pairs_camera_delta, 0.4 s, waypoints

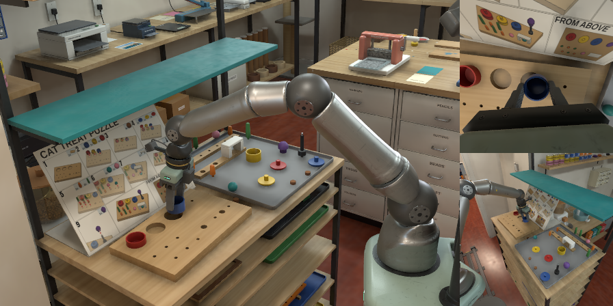R -152 132 1479, -11 86 50, 38 -43 82, 50. Base. Camera 832, -5 -89 -44

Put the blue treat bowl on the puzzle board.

position x=-8 y=+8 z=-9 rotation rx=-0.1 ry=-0.1 rz=+0.1 grip=-10 | base forward=+0 left=+0 turn_left=+0.0
